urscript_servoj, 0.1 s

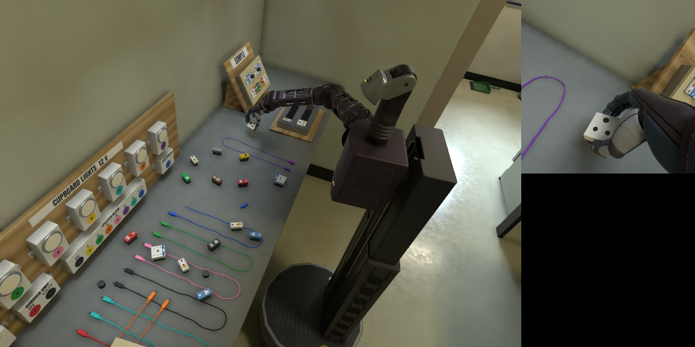R joints 46 72 -64 73 61 -39 42, 504 -510 72, 2 6 -100, 87 -49 -1, 40, tips 13 13 104, 19 65 105, 5 65 105, -9 36 47, -18 35 43. Torso joints 743. Base. Camera 253 791 1026, 10 -71 -70, -97 -23 10
servoj([0.8103, 1.2595, -1.1231, 1.2677, 1.0623, -0.6748, 0.7373])
rq_move(130)
set_thumb([0.013, 0.013, 0.104])
set_index([0.019, 0.065, 0.105])
set_middle([0.005, 0.065, 0.105])
set_ring([-0.009, 0.036, 0.047])
set_little([-0.018, 0.035, 0.043])
set_torso([0.743])
set_base([0.000, 0.000, 0.0000])

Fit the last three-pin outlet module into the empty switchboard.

servoj([0.6721, 1.3262, -1.0542, 1.1999, 1.6539, -0.4492, 0.3618])
rq_move(177)
set_thumb([0.014, 0.024, 0.103])
set_index([0.019, 0.060, 0.104])
set_middle([0.005, 0.058, 0.104])
set_ring([-0.009, 0.035, 0.048])
